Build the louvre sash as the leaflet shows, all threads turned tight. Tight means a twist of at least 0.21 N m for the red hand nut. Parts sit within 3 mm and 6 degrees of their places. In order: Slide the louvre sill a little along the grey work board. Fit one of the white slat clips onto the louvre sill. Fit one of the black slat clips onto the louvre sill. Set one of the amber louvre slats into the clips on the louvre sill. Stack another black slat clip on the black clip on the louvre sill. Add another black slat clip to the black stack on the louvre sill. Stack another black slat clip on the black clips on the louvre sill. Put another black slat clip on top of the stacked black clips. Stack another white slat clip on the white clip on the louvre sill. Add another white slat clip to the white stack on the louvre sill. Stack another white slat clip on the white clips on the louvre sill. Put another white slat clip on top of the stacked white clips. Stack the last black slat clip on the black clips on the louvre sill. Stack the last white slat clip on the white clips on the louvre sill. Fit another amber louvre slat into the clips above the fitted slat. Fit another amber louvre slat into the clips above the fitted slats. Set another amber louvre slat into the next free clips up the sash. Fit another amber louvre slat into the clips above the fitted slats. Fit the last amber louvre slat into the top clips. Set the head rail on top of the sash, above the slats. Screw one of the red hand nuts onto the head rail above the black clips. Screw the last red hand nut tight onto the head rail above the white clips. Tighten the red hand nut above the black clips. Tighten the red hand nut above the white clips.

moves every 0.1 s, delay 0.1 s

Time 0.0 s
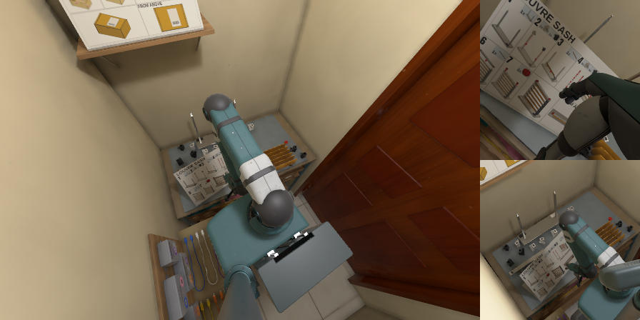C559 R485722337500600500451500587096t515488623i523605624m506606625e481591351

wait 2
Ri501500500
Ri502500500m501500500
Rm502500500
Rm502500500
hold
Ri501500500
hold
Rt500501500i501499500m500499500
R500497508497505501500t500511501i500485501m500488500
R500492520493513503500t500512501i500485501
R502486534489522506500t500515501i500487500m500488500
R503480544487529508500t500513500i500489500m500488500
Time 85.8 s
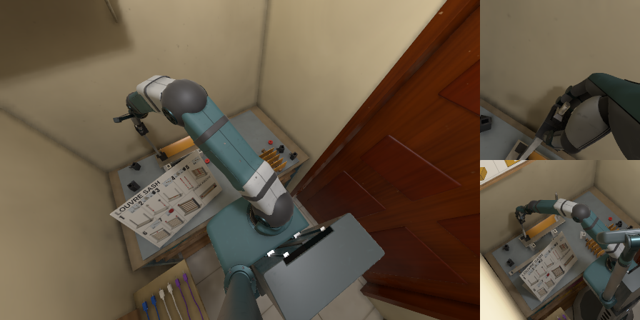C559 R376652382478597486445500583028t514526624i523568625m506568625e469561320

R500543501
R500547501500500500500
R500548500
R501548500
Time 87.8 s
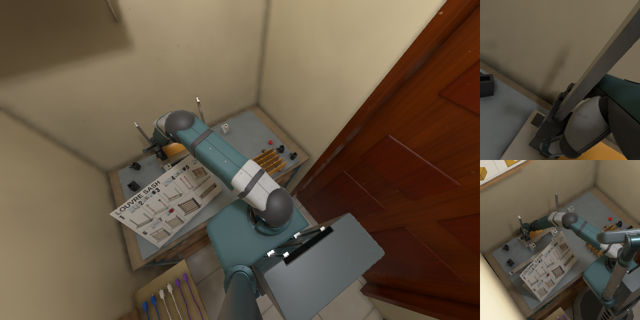C559 R376699383478597486445500583051t515514624i524580626m506580625e457588329

hold
Rt500501500
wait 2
R504486502500501500500
R509473504500501499500t500499500i500501500
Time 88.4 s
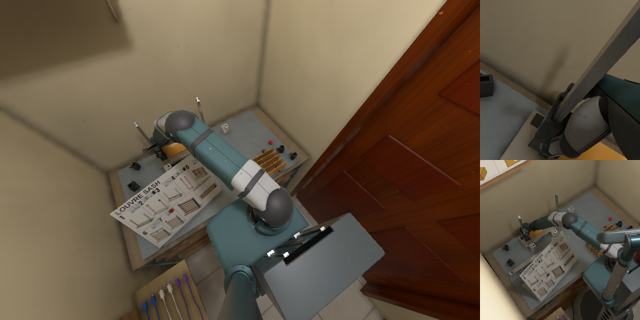C559 R376699383478597486445500583050t515514624i524579626m506580625e457588329

R520472505501498496500
R531480505502494491500
R544488506503490486500
R554494506503487483500
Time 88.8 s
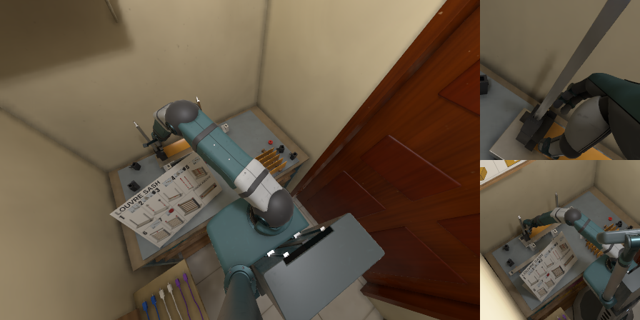C559 R384689385484598487443502582051t515514624i524580626m506580625e462578329

R561497506502485481500
R563498506501484481500
R565498506500483482500
R566499506499483483500
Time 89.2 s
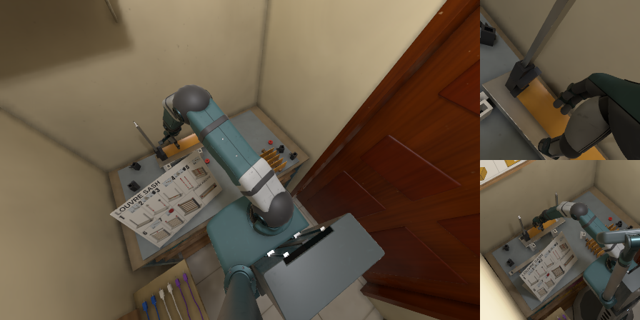C559 R408687387511599490429515569051t515514624i524580626m506580625e470569331

R566500506498482483500
R566501506497482484500
R566501506496483486500
R567502505495483487500
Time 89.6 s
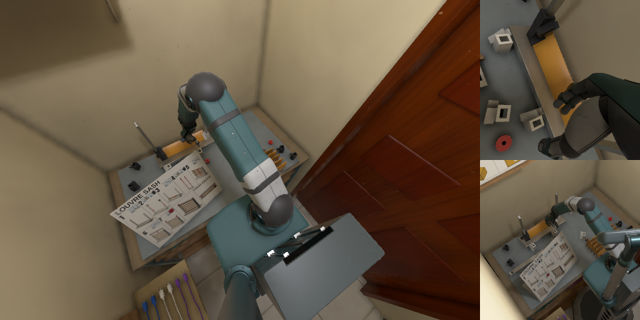C559 R436687389535593495420533550051t515514624i524580626m506580625e480563334

R568503505495483488500
R568504505494483489500
R568504505493483491500
R568504504493483492500
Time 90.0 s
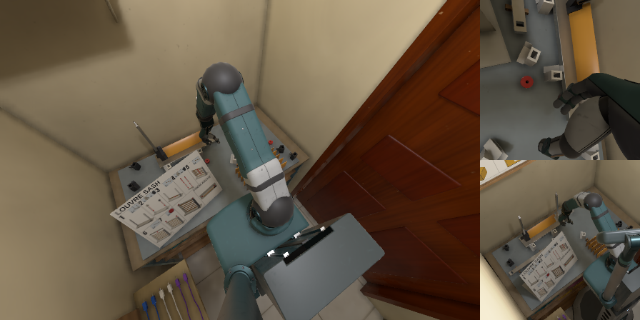C559 R467688391553585500418551524051t515514624i524580626m506580625e492560339

R568505504492484493500
R568506503492485495500
R568507503491486496500
R569507503491486498500
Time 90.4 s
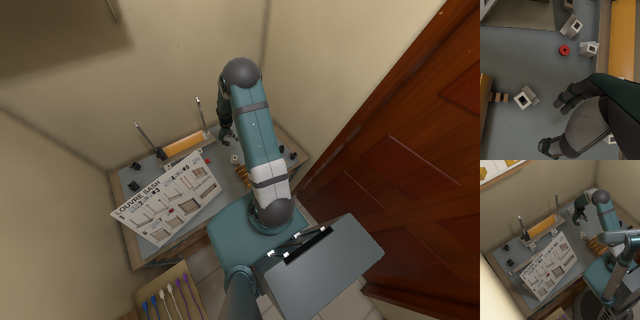C559 R491689393559581503419559503051t515514624i524580626m506580625e501560342

R568506503491486499500
R568506502491486501500
R567507502491487502500
R567507502492488503500
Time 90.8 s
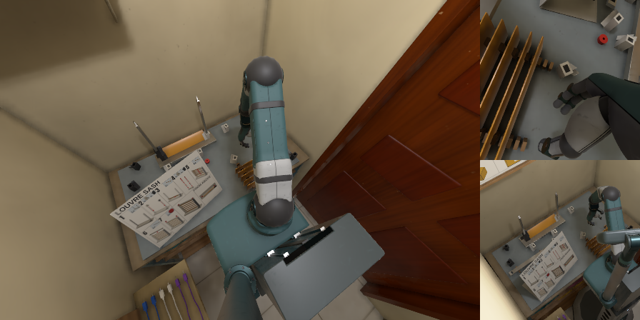C559 R520692394560580505422559479051t515514624i524580626m506580625e515562347

R567507503492488505500
R567507502492488506500
R567508502493488507500
R566508503494488508500
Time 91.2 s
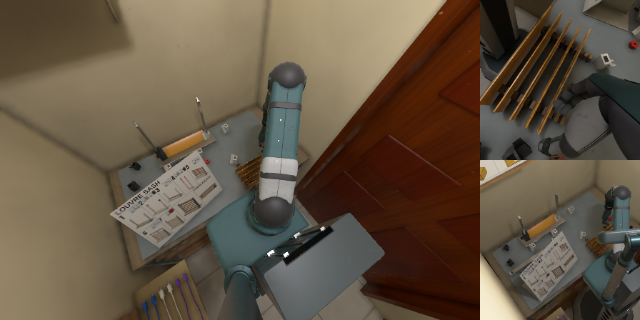C559 R548695394553584506424551459051t515514624i524580626m506580625e532568351

R562507503495488509500
R555506502496490509500
R542505502497492507500
R528504502499495505500
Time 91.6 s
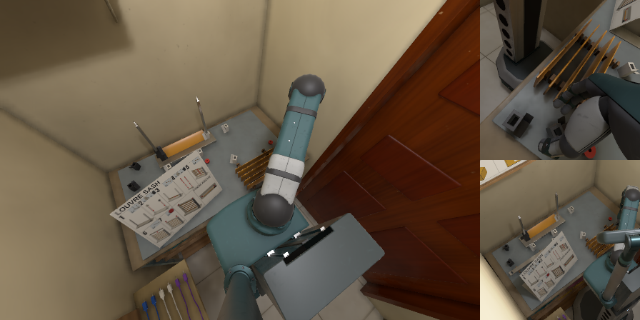C559 R574698395541591507427537443051t515514624i524580626m506580625e549577352

R513502502500497502500
hold
R499500501500500500500
hold
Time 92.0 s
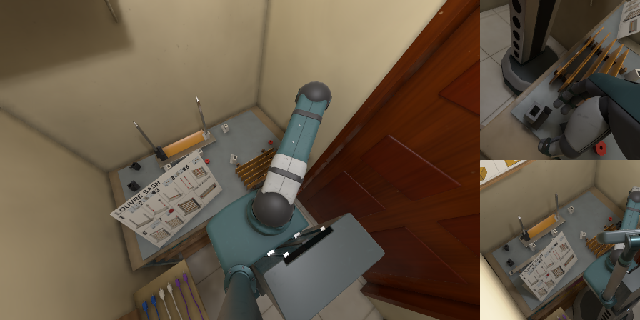C559 R582699395537593508429533438051t515514624i524580626m506580625e554582352

hold
R501508491500501500500
R502517483500502500500
R503522481500502500500
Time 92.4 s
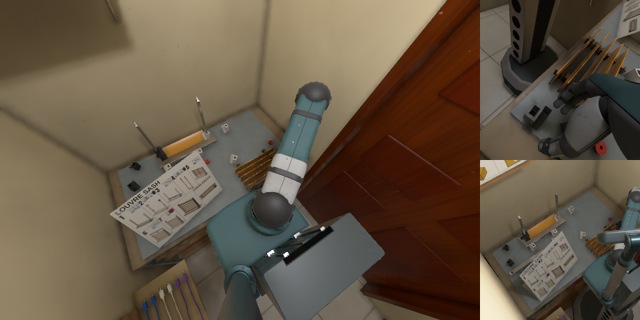C559 R582701393537593507428533439051t515514624i524580626m506580625e555582351

R503522485500502500500
R503522491
R504520495500501500500
R504518498500501500500
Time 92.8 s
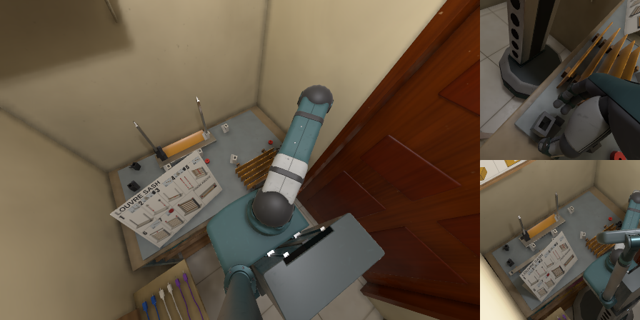C559 R583709388537593506427533441051t515514624i524580626m506580625e557585352

R504514499
R502510499
R501505500t500506500i500494500m500494500
Rt500512500i500487500m500488500
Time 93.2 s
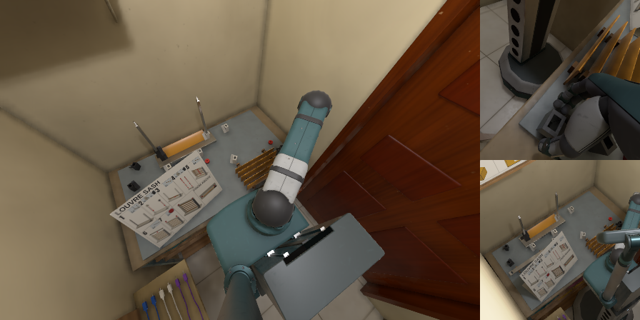C559 R584715387537593506426533441051t515514624i524580626m506580625e559590353

R500501500t500512500m500488500
R500501500t500510500i500493500m500495500
Rt500499500
Rt501504499i499497499m500498499
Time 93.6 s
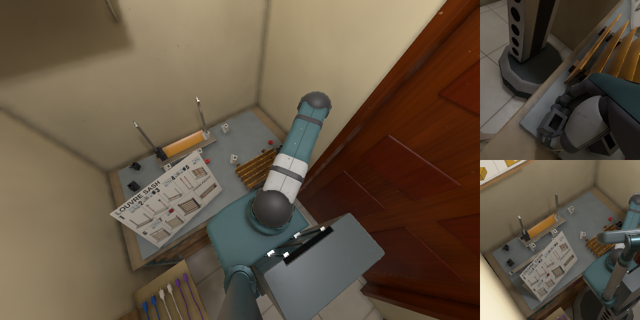C559 R584716387537593506426533441032t515523625i524569626m506570626e559591353

Rt501509497i499494498m500495498
Rt501513497i499493498m500494498
hold
R498493500500501499500t501513497i499493498m500493498
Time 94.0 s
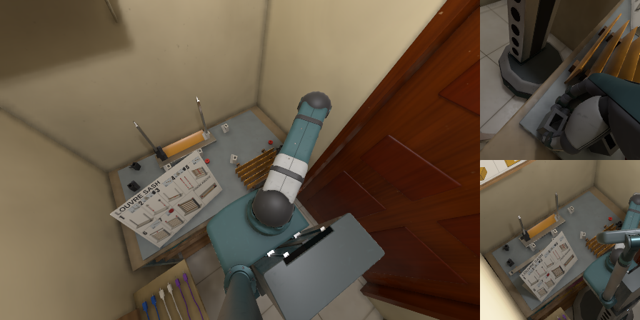C559 R585716387537593506426533441030t515524624i524568625m506569625e559591353

R494480500500502499500
R483470500501504496500
R467465500502508493500
R453462500503511491500
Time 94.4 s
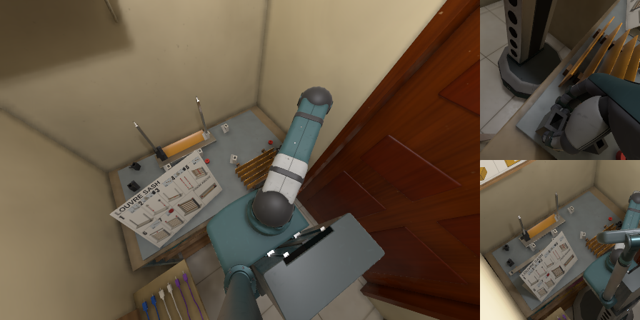C559 R581709387539592505425535444029t515524624i524568625m507568625e556584352

R446460500504513490500
R443460499505514491500
R442461499506514492500
R442464499507513493500
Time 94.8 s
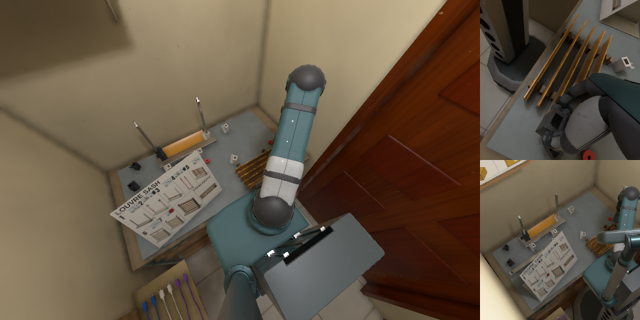C559 R560693387551586503422548460029t515524624i524568625m507568625e540565347

R440466499507512494500
R439468498507511496500
R438470498507511497500
R437472499507511498500
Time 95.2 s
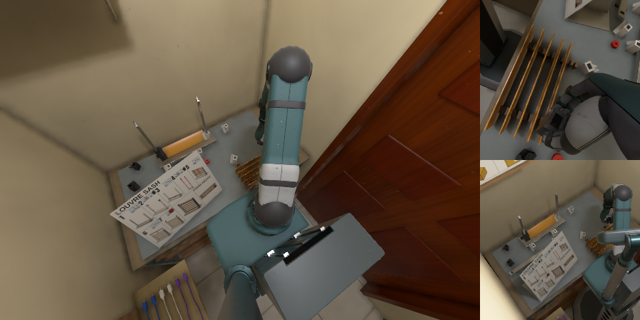C559 R535678387559581502421558479029t515524624i524568625m507568625e524552338

R436473499507510499500
R436474499507510500500
R435475499507511501500
R435475500507511502500
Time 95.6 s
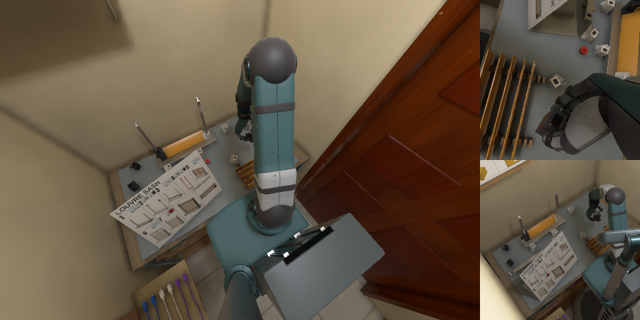C559 R509667386560580501420560497029t515524624i524568625m507568625e512545329

R434475500506511503500
R434476500506512504500
R433476500505513505500
R433476500505513506500
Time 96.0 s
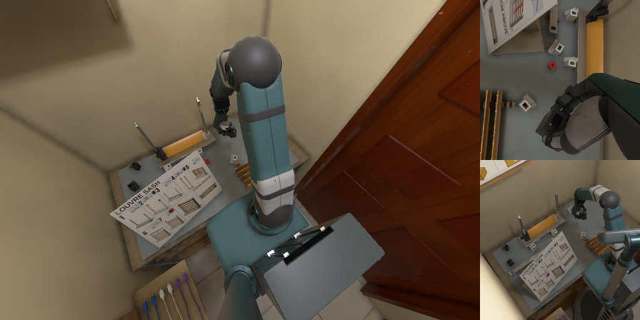C559 R482657385557582499419556515029t515524624i524568625m507568625e504542322

R433476499504513507500
R433477499504514507500
R433477499503515508500
R433477500502515509500
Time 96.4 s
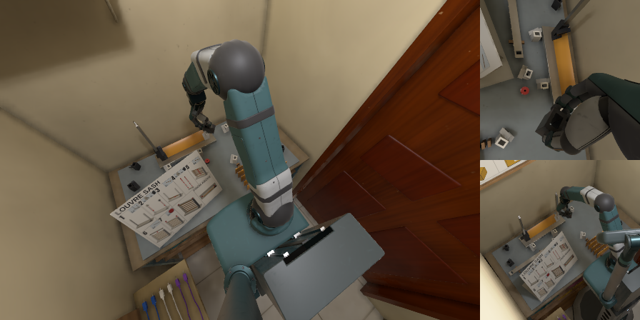C559 R455647385549587494419548534029t515524624i524568625m507568625e496542318

R433476500502516509500
R434477499501516510500
R434477499500516510500
R434478499500516510500
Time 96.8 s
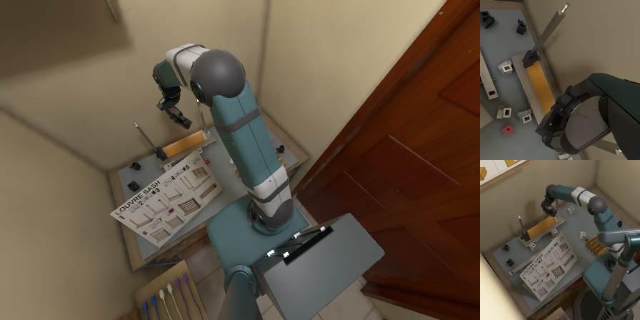C559 R424637384533593485424536554029t515524624i524568625m507568625e486547318

R434478499499517511500
R435478499498517511500
R436478499498517512500
R441480499498516511500
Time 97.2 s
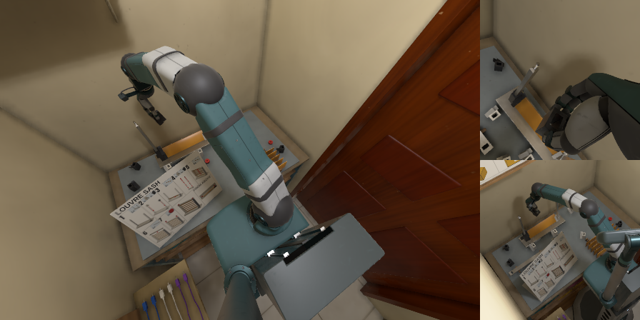C559 R400629383517596478433528569029t515524624i524568625m507568625e478553319

R449483499497514510500
R463492499498510507500
R478503500499506505500
R490507500
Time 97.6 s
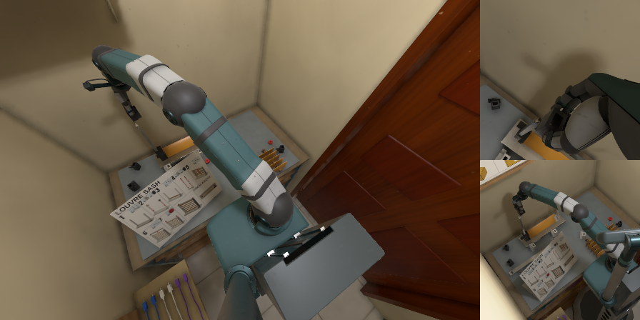C559 R378622383500596473444523580029t515524624i524568625m507568625e468563322

R497505499500501501500
hold
R500500500
hold
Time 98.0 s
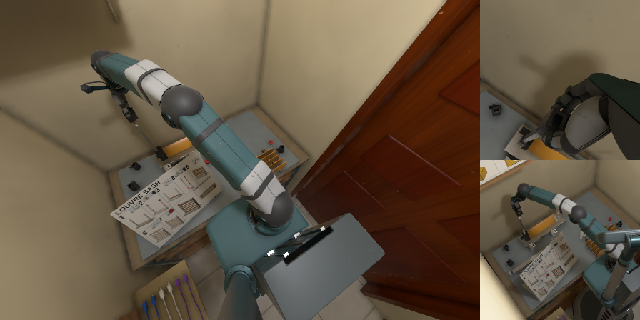C559 R376624383497596472446522581029t515524624i524568625m507568625e467565322

hold
R501504501500499499500
R501509501500498499500
R500512501
R500513500
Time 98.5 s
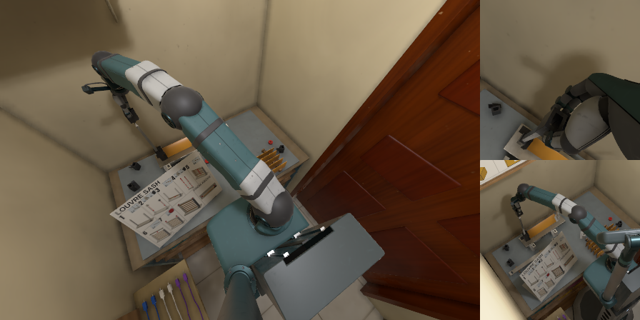C559 R376626383498596472445522581029t515524624i524568625m507568625e466566322

R500513500
R501513500
R500513500
R500515500
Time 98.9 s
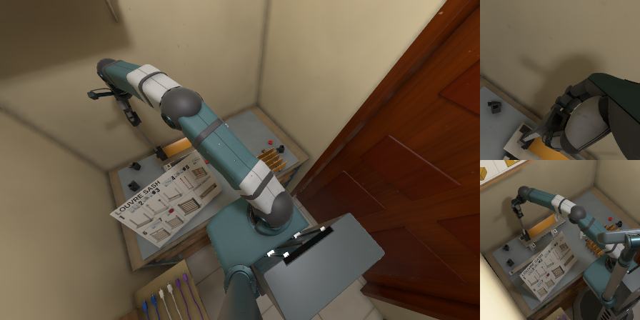C559 R376631383498596472445522580029t515524624i524568625m507568625e466566323

R500519500
R501521500501500502500
R501525500505501506500
R502526499508502511500
